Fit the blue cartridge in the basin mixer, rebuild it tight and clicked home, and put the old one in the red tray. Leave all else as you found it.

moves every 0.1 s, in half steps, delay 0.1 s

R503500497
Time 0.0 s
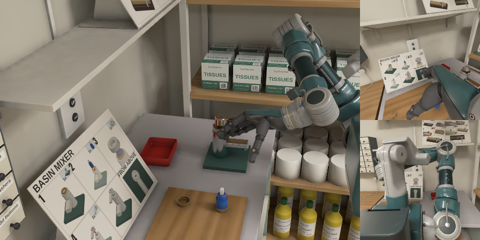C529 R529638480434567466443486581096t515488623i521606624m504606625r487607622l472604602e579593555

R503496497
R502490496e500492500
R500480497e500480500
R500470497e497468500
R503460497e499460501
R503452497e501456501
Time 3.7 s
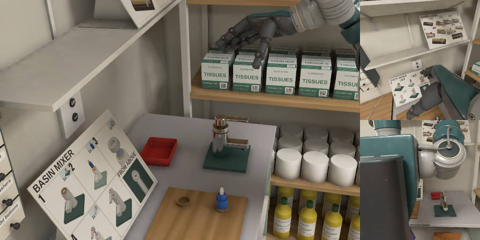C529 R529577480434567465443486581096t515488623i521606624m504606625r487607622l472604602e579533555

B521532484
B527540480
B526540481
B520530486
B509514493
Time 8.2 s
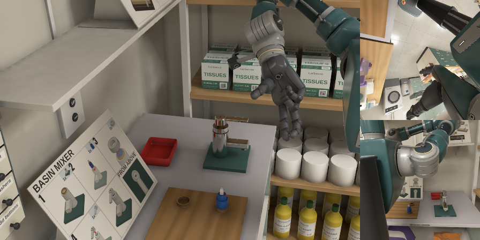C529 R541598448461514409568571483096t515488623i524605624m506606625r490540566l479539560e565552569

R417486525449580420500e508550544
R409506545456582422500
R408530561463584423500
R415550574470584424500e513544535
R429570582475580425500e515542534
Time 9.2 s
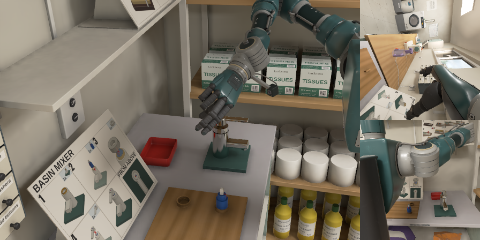C529 R508623485430571492488477403096t515488623i524605624m506606625r490540566l479539560e570572585

R528580566502546449500e516518518
R532570556504540456500e513516515
R533558546505532463500e511514511
R530546535505524469500e509510508
R526532525504518476500
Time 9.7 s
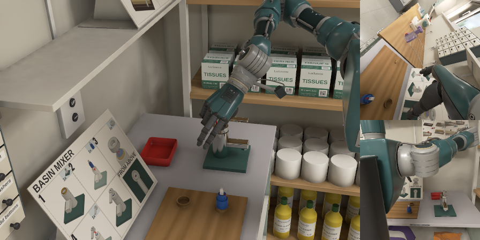C529 R517642501464593512448491415096t515488623i524605624m506606625r490540566l479539560e573577589

R519520515503512486500
R511510505501506493500
hold
hold
hold
hold
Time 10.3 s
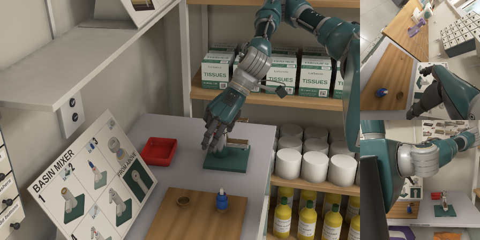C529 R520646504474595516442498419096t515488623i524605624m506606625r490540566l479539560e574578590

hold
R503498494
hold
R503498494
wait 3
R496500499e501506501
R489498503503500500500e500516503
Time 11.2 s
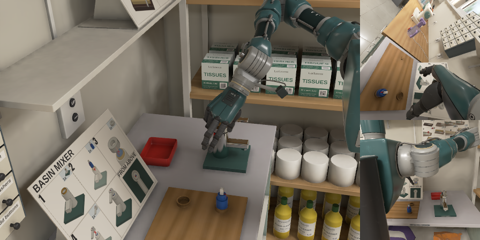C529 R520646504474595516442498419096t515488623i524605624m506606625r490540566l479539560e574578590

R482496510504502501500e503528508
R475496517506502500500e503536508
R469496526507502498500e506544511
R465496533508500497500e507558513
R465496544507500496500e514564514
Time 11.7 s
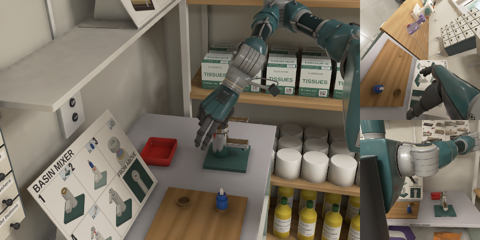C529 R515645508475595519441501419096t515488623i524605624m506606625r490540566l479539560e574584591

R467500557507500493500e520568517
R473504568507498487500e526568517
R480510578507496484500e531572514
R489514586504494482500e537576514
R500516595500490480500e544568512
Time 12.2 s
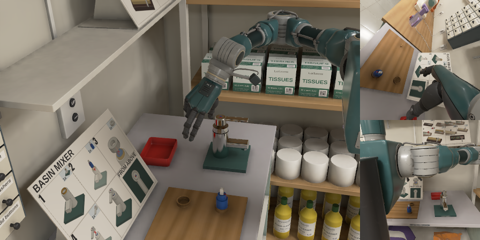C529 R508646523483595524443511418096t515488623i524605624m506606625r490540566l479539560e579601595

R513522599498488479500e550570512
R523520600494484480500e552562509
R533522598490482482500e552552506
R538520596487482485500e551544505
R544518590487482487500e550538503
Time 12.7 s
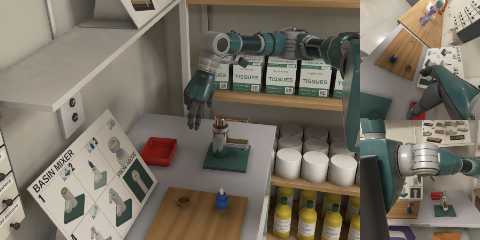C529 R511651548496598519455515412096t515488623i524605624m506606625r490540566l479539560e591617597

R545516580486482492500e548532502
R546512570486482495500e542524502
R542508560486484497500e538520501
R538504547487486499500e530514501
R530502538490490499500e524508501
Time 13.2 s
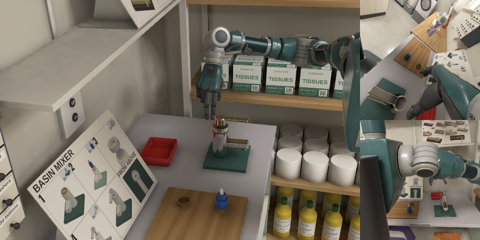C529 R522654568500600506470506405096t515488623i524605624m506606625r490540566l479539560e603624598

R523502525494494500500e517506500
R513500513497496500500
hold
R500498497500500500500
hold
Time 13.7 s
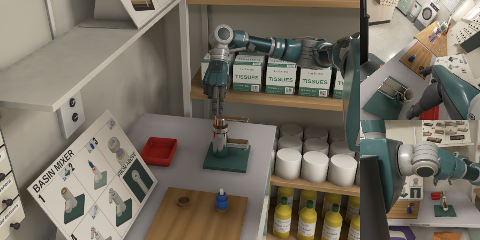C529 R527655574500600500476500403096t515488623i524605624m506606625r490540566l479539560e607626598

hold
R503500497i500498501
R503512500t500506501i500491501m500494500
R504524501t500511501i500486501m500488500
R504532504t500511501i500488500m500488500
R504534504500502500500t500513500i500490499m500488500
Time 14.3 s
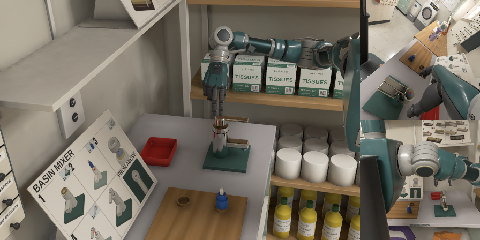C529 R527657574500600500476500403090t515493624i524596626m506601625r490540566l479539560e608626598

R504534504t500513500i500489500m500488500
R506532503t500513500i500489500m500488500
R504528501t500506500i500494500m500490500
R503526500t500504500i500496500m500495500
R501522499t500503500m500497500
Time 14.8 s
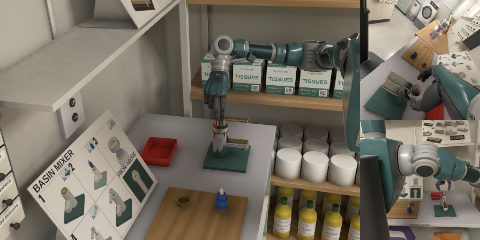C529 R528665576500600500475500403055t515511624i524580625m506582625r490540566l479539560e610628597

R501520499t500506500i500496500m500497499
R503520497t500501500i500499500m500499500
R503520497t500504500i500498500m500497500
Rt500499500i500502500m500501500
hold
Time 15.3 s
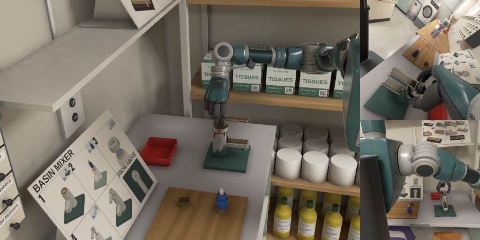C529 R528671576500600500475500403048t515515624i524577625m506578625r490540566l479539560e610630597

hold
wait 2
R500500497500498500500t500505500i500495500m500496500
R500500497503494500500
Rt500505500i500495500m500496500
R500498497500498500500t500504500i500495500m500496500
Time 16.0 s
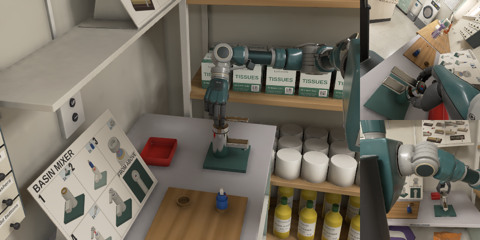C529 R528672576500600500476500403043t515518624i524575625m506576625r490540566l479539560e610631596

Rt500504500i500495500m500496500
R501498499500500500500t500504500i500495500m500496500
Rt500504500i500501500m500501500
Rt501514497i499492498m500494498r500500499l500501499
Rt502529491i498484496m500486496r500500497l500500498
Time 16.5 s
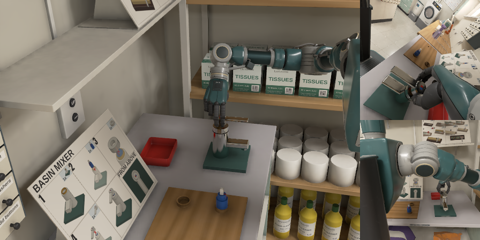C529 R527672576500600500477500403036t515522625i524573626m506574625r490540566l479539560e609631596

R501498496t504539483i497477493m500479492l501500497
R501494496t504538484r500500497l501500497
R501490496t504539483i497477493m499479492r500500497
R501486496r500500497l501500498
R501484496r500500497l500500498
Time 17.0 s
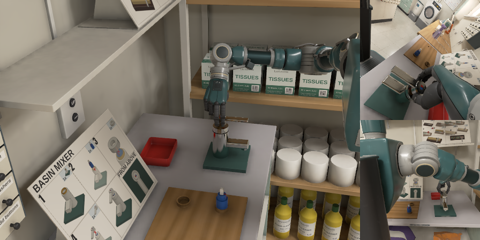C529 R527672576501600500477500403031t516525624i524570625m506572625r490540562l479539556e609631596

R501482496
R503490497500502500500r500501497l500500498
R501492499
R501492499r500501498l500501498
R500492497
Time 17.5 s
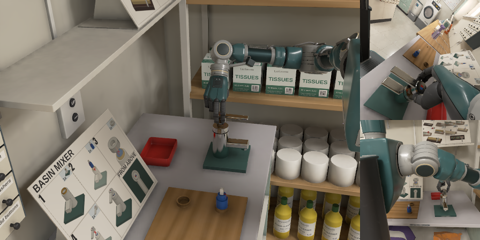C529 R527669576500600500477500403031t516525624i525570625m505572625r490540558l479539553e610630597

R501492496
R501494496r500501499l500501499
hold
hold
R501482499t503537484i497479493m500480492r499501499l500501499
R503466500t502533487i497481494m500482494
